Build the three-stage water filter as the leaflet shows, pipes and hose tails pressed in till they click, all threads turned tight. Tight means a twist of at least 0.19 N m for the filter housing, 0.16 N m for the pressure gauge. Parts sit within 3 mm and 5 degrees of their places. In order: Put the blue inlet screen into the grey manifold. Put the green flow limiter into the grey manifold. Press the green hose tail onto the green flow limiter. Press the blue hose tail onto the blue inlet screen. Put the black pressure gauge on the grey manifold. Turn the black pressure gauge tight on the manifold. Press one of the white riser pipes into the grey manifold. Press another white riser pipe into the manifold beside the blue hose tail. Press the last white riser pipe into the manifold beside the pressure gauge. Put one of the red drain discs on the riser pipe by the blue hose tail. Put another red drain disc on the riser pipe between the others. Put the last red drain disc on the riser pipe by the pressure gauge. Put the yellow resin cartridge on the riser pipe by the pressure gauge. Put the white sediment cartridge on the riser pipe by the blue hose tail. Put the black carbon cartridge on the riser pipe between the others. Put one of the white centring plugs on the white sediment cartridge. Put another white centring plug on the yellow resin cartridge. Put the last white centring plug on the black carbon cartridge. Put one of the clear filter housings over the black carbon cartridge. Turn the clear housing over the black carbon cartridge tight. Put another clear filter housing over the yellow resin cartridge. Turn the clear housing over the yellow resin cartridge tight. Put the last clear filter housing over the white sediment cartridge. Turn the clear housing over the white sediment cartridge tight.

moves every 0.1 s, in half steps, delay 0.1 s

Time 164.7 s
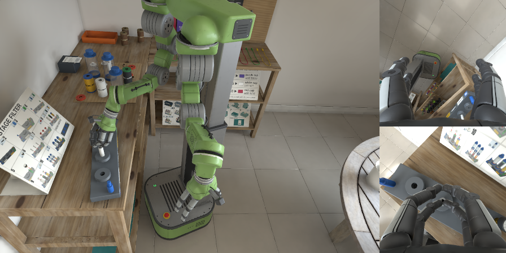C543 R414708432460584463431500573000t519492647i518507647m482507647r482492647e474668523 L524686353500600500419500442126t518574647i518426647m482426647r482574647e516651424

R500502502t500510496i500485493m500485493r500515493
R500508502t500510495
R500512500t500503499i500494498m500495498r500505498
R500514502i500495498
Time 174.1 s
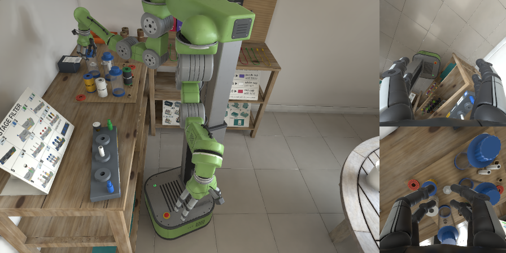C543 R361684591487598513544494589030t519477646i518523647m482523646r482477647e434646547 L524686353500600500419500442126t518574647i518426647m482426647r482574647e516651424

R518500603506524513500
R517506601505522511500
R517512601507522511500
R517516601507520511500
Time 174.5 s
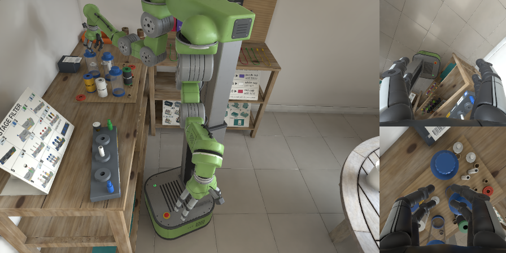C543 R364684614481596518560497580030t519477646i518523647m482523646r482477647e434645557 L524686353500600500419500442126t518574647i518426647m482426647r482574647e516651424

R517524599507518511500
R517532597509518511500
R516544591509518511500
R515554583509514511500
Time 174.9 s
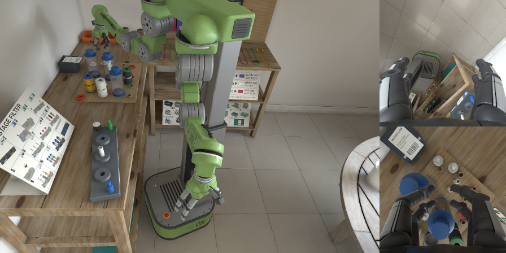C543 R367689637477594525572498570030t519477646i518523647m482523646r482477647e434645566 L524686353500600500419500442126t518574647i518426647m482426647r482574647e516651424

R514562567509510509500
R510566549507508505500
R505560530504506504500
R504550514504502504500
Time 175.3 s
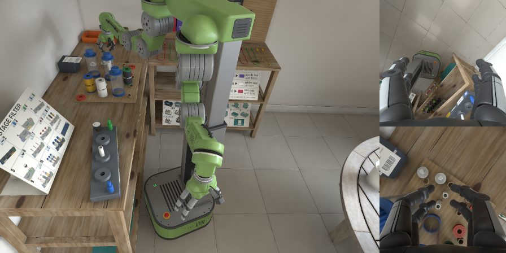C543 R370704653475592532578500563030t519477646i518523647m482523646r482477647e434647574 L524686353500600500419500442126t518574647i518426647m482426647r482574647e516651424

R502536504
R502522498
R500510498
hold
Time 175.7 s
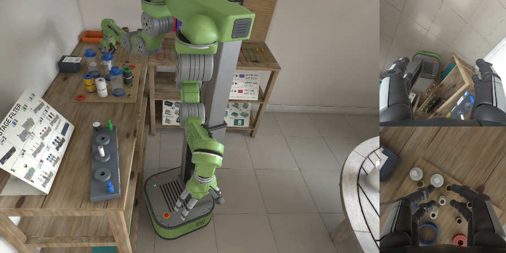C543 R370711655474591533578500562030t519477646i518523647m482523646r482477647e434649574 L524686353500600500419500442126t518574647i518426647m482426647r482574647e516651424

R502500498
hold
hold
hold
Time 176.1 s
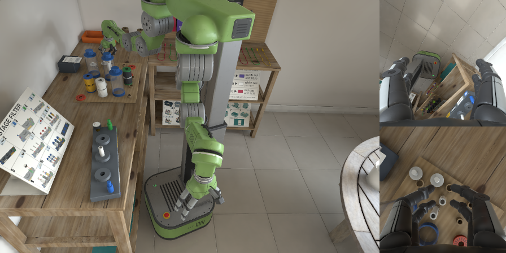C543 R370712655474591533578500562030t519477646i518523647m482523646r482477647e435649574 L524686353500600500419500442126t518574647i518426647m482426647r482574647e516651424

R502498498500502500500
hold
hold
hold
hold
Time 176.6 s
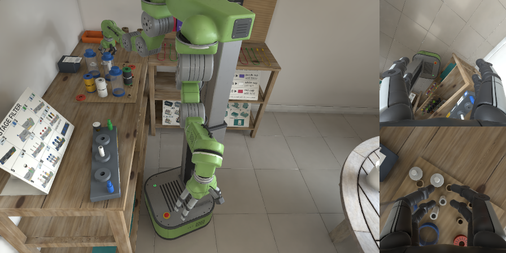C543 R370712655474591533579500562030t519477646i518523647m482523646r482477647e434649574 L524686353500600500419500442126t518574647i518426647m482426647r482574647e516651424

hold
R504496496
hold
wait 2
R504510498
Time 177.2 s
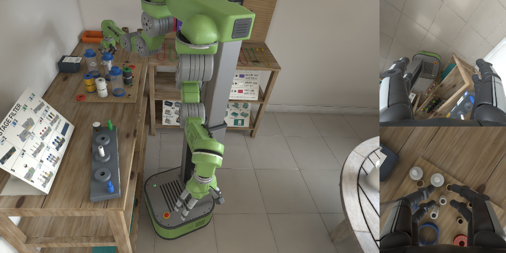C543 R370712654474591533579500562030t519477646i518523647m482523646r482477647e435649574 L524686353500600500419500442126t518574647i518426647m482426647r482574647e516651424

R504522496
R504530496
R502532498t500502500i500498500m500498500r500502500
R502524500t500504499i500493498m500494498r500506498
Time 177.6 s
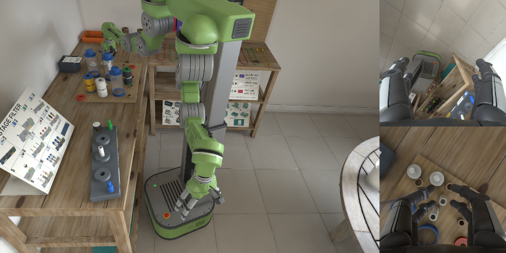C543 R370716654474591533579500562030t519477646i518523647m482523646r482477647e435651573 L524686353500600500419500442126t518574647i518426647m482426647r482574647e516651424

R502514498t500502500i500498500m500498500r500502500
R504506498t500504499i500493498m500494498r500507498
Rt500499501i500502501m500502501r500498501
Rr500498501
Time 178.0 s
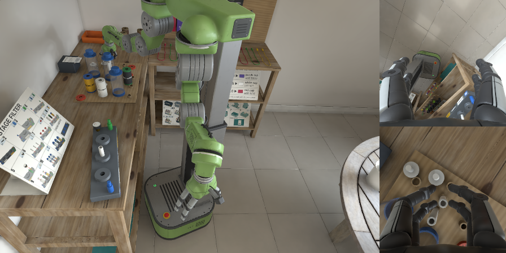C543 R370721654474591533579500562021t519481646i518518646m482518645r482482645e434651574 L524686353500600500419500442126t518574647i518426647m482426647r482574647e516651424

Rt500501501i500499501m500500501r500500501
Rt500505500i500495500m500496500r500504500
Rt500506500m500496500r500505500
Rt500506500i500495500m500496500r500505500
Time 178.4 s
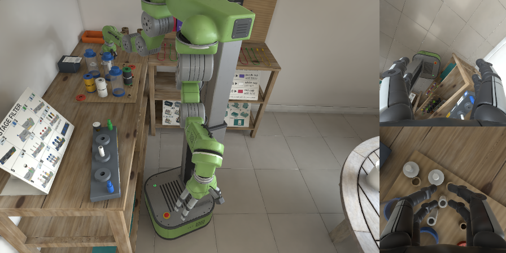C543 R370721654474591533579500562018t519483647i518517647m482518646r482483646e434651574 L524686353500600500419500442126t518574647i518426647m482426647r482574647e516651424

R502498498t500505500i500495500m500496500r500501500
Rt500505500i500495500m500501500r500499500
Rt500505500i500495500
Rt500505500i500495500
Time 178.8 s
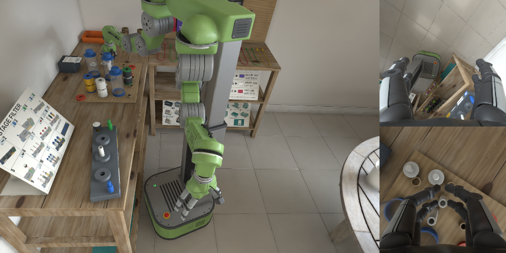C543 R370721654474591533579500562005t519490647i518511647m482517647r482483647e434651574 L524686353500600500419500442126t518574647i518426647m482426647r482574647e516651424

Rt500505500i500495500
Rt500501500i500499500m500499500r500502500
Rt500505498i500493497m500492498r500509498
Rt500502499i500496499m500498500r500503500
Rt500503499i500496499m500498500r500503499
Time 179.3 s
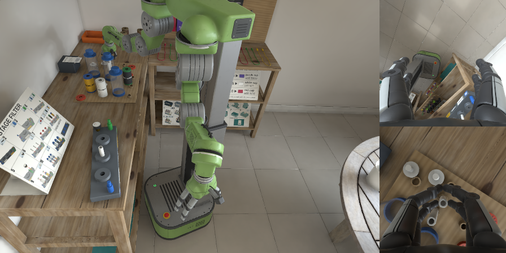C543 R370721654474591533579500562000t519494647i518507647m482516646r482485647e434651574 L524686353500600500419500442126t518574647i518426647m482426647r482574647e516651424

Rt500504499i500494498m500496499r500505498
Rt500504498m500495498
hold
hold
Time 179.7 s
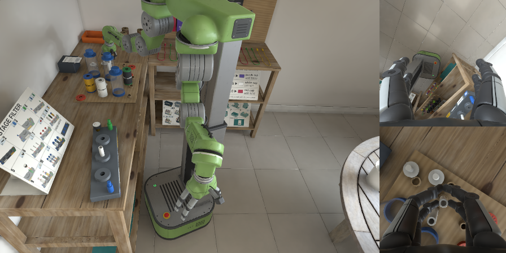C543 R370721654474591533579500562000t519494647i518507647m482517647r482485647e434651574 L524686353500600500419500442126t518574647i518426647m482426647r482574647e516651424

R502486500
R502470500
R502454498
R502442496
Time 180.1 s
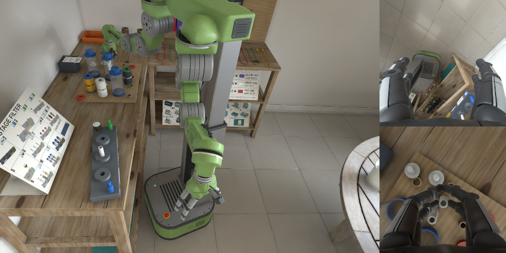C543 R370718654474591533579500562000t519494646i518507647m482517646r482485647e435651574 L524686353500600500419500442126t518574647i518426647m482426647r482574647e516651424

R497424488500498498500t500503498i500495497e497488494
R494412479501498494500e491484491
R486406463501498490500i500496498e482478486
R480410448500498486500
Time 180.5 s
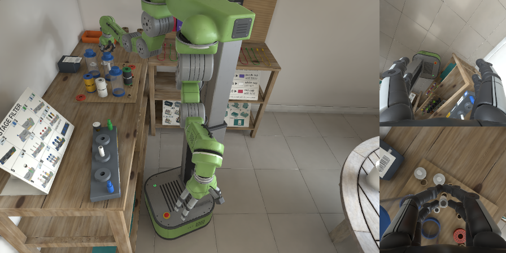C543 R369703652475591534578498562000t519494646i518507646m482517646r482485647e435649571 L524686353500600500419500442126t518574647i518426647m482426647r482574647e516651424

R477422434500498482500t500503499
R473430422500496480500
R470440415500492480500
R472452409500490480500
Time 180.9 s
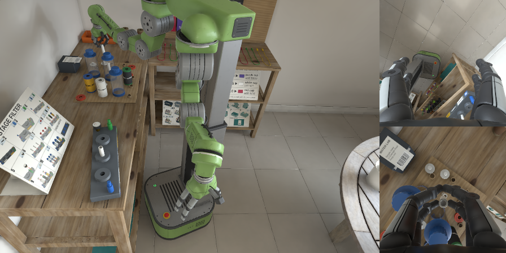C543 R365685638485593534576488564000t519494646i518507646m482517646r482485647e429643566 L524686353500600500419500442126t518574647i518426647m482426647r482574647e516651424

R473462402498490480500
R475468400496488482500
R475476398494486483500
R476482396494486485500i500496498
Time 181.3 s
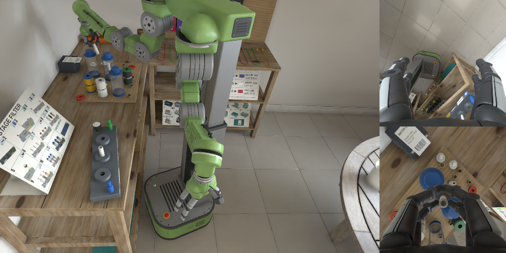C543 R358676615496594533567478571000t519494646i518507646m482517646r482485647e423638554 L524686353500600500419500442126t518574647i518426647m482426647r482574647e516651424

R478486396494484487500
R482492395492482487500t500502498
R484496393493482489500
R484498393493482491500t500502499e493494458
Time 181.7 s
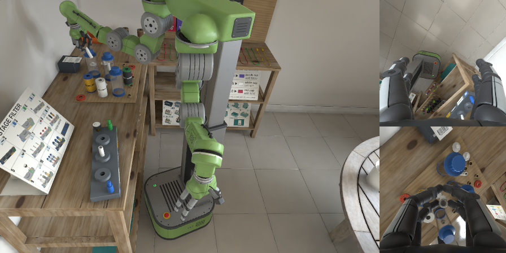C543 R353674592502595530555474579000t519494646i518507646m482517646r482485647e421635545 L524686353500600500419500442126t518574647i518426647m482426647r482574647e516651424

R488502395491482491500e496490460
R490504394491482493500
R492506392489480495500i500497499
R494508394489480495500
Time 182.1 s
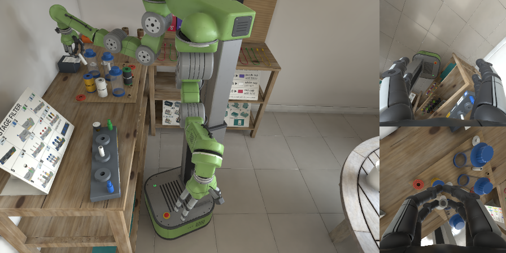C543 R351675569503597525542476587000t519494646i518506646m482517646r482485647e422634536 L524686353500600500419500442126t518574647i518426647m482426647r482574647e516651424

R496508394492480497500
R498510394490480499500
R502510395490480501500
R506510395490478503500
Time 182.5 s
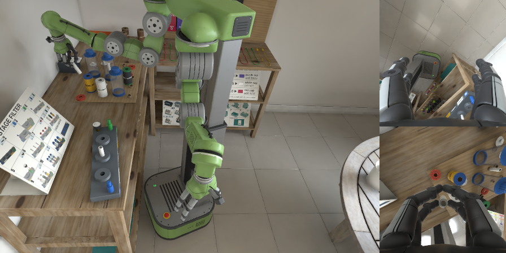C543 R350677546501598520528481594000t519494646i518507646m482517646r482485647e425634527 L524686353500600500419500442126t518574647i518426647m482426647r482574647e516651424

R509510396490478503500
R511510398492480505500
R515510398493480507500
R519510397491480507500
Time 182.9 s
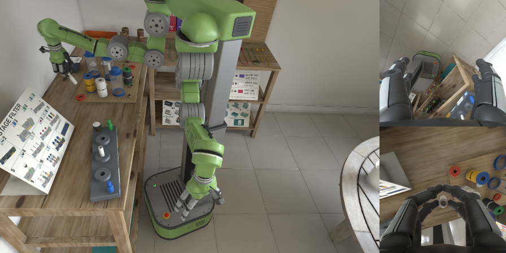C543 R351679525495599515514486598000t519494646i518507646m482517646r482485647e429636521 L524686353500600500419500442126t518574647i518426647m482426647r482574647e516651424

R521510399491480507500
R523512401493480509500
R527512400493482509500e527528475
R529512400493482509500e525536475
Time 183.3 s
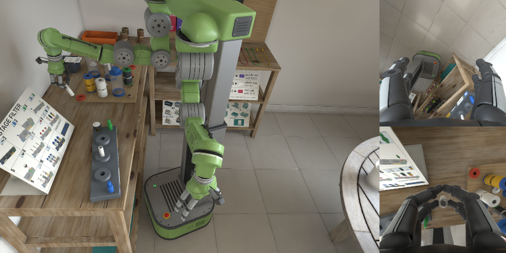C543 R356682500487599508498492600000t519494646i518507646m482517646r482485647e437641514 L524686353500600500419500442126t518574647i518426647m482426647r482574647e516651424

R534512404493482511500e528534477
R538510405493482511500
R542512407495484511500
R546512406495484511500
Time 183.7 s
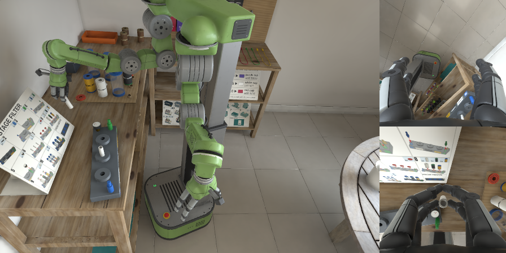C543 R363684478478598501485495599000t519494646i518507646m482517646r482485647e444647509 L524686353500600500419500442126t518574647i518426647m482426647r482574647e516651424

R548512408495484509500
R551512412495484509500
R555512413495486509500
R557512415495488509500
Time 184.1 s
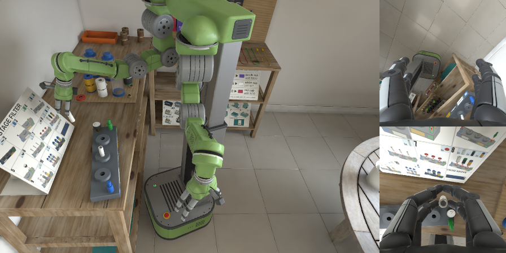C543 R374687457471596496474496596000t519494646i518507646m482517646r482485647e451650505 L524686353500600500419500442126t518574647i518426647m482426647r482574647e516651424

R561512417495488507500
R564512420495488507500
R566512422497488506500t500503499
R568512424496488504500
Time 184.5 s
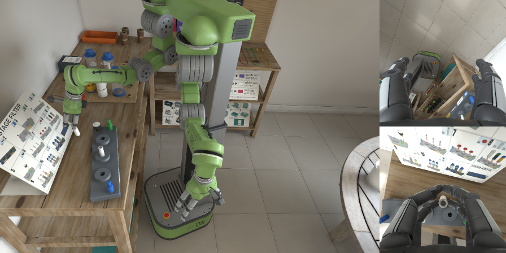C543 R388690439466594490466497594000t519494646i518507646m482517646r482485647e457651502 L524686353500600500419500442126t518574647i518426647m482426647r482574647e516651424

R570514424494490505500
R570516426494490505500
R572518428496490504500
R573522431496490502500
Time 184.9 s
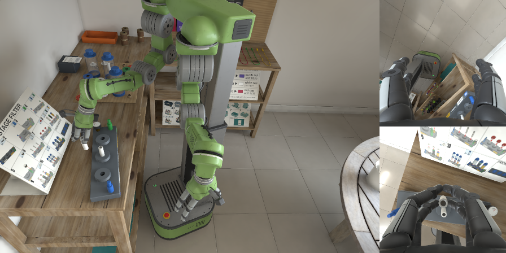C543 R401693423464592486459498591000t519494646i518507646m482517646r482485647e460652498 L524686353500600500419500442126t518574647i518426647m482426647r482574647e516651424

R568528440496492502500
R560530447496494502500
R548532460496494500500
R533534474496496500500
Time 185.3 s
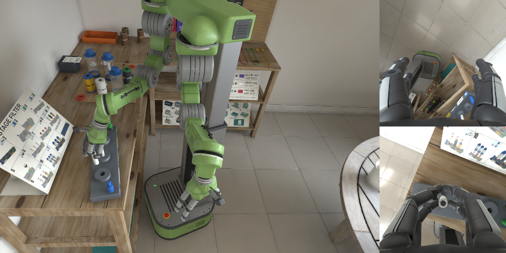C543 R417700408462591482454498589000t519494646i518507646m482517646r482485647e464654492 L524686353500600500419500442126t518574647i518426647m482426647r482574647e516651424

R517528488
R506518497
R502512502
R502506504
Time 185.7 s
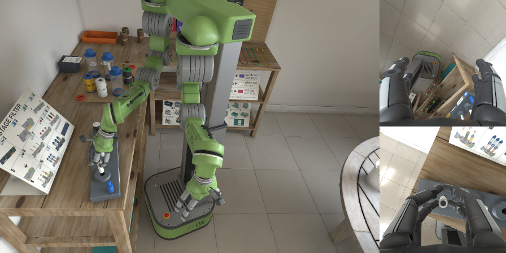C543 R420705405462591481453499588000t519494646i518507646m482517646r482485647e465655491 L524686353500600500419500442126t518574647i518426647m482426647r482574647e516651424

R502504504
hold
R500502502
R500502502
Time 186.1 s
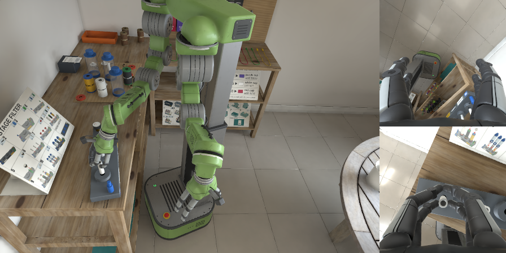C543 R420707405463591480453500588000t519494646i518507646m482517646r482485647e465656492 L524686353500600500419500442126t518574647i518426647m482426647r482574647e516651424

hold
R500500504
hold
hold
hold
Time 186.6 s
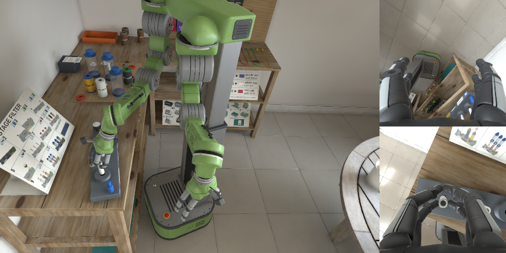C543 R420707405463591480453500588000t519494646i518507646m482517646r482485647e465656492 L524686353500600500419500442126t518574647i518426647m482426647r482574647e516651424

hold
hold
R501500506t500502498
hold
Rt500502499
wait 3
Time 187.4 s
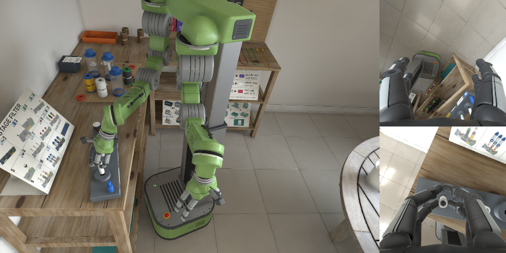C543 R420707406463591480453500588000t519494646i518507646m482517646r482485647e465656492 L524686353500600500419500442126t518574647i518426647m482426647r482574647e516651424

R500504502
R500510502
R500512502
R500510502
R500514504
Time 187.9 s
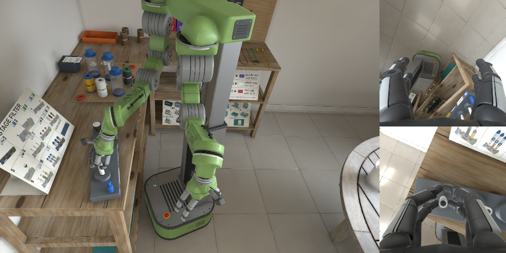C543 R420710405463591480453500588000t519494646i518507646m482517646r482485647e465657492 L524686353500600500419500442126t518574647i518426647m482426647r482574647e516651424

R500516504
R502514504
R502510502
hold
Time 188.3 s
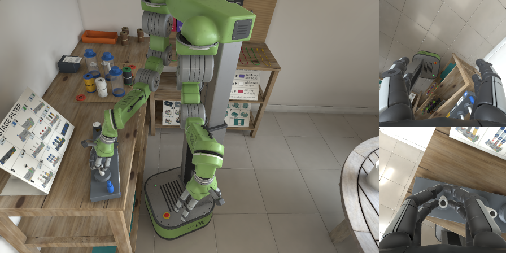C543 R420713405463591480453500588000t519494646i518507646m482517646r482485647e465658492 L524686353500600500419500442126t518574647i518426647m482426647r482574647e516651424

hold
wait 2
Rt500498500i500501499m500497499r500502499
Rt500491501i500508501m500501500r500498500
Rt500487501i500513501m500503500r500496500
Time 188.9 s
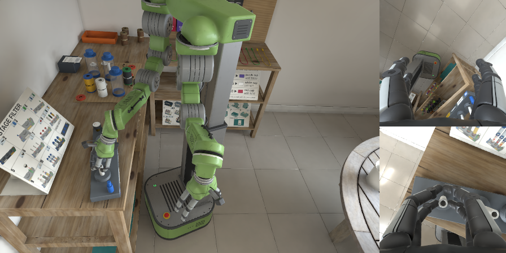C543 R420713405463591480453500588002t519491646i518508646m482517646r482484647e465658492 L524686353500600500419500442126t518574647i518426647m482426647r482574647e516651424

Rt500489500i500512501r500496500
Rt500494500
Rr500499500
Ri500501500
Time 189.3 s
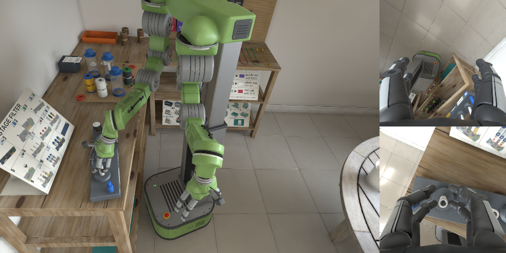C543 R420713405463591480453500588024t519480647i518520647m482520646r482480647e465658492 L524686353500600500419500442126t518574647i518426647m482426647r482574647e516651424

R502496502t500501500
R502488502i500499500
R502478504t500503500i500497500m500498500r500502500
R500474504t500503499i500494498m500495499r500506498
R500476504t500501500i500498500m500498500r500502500
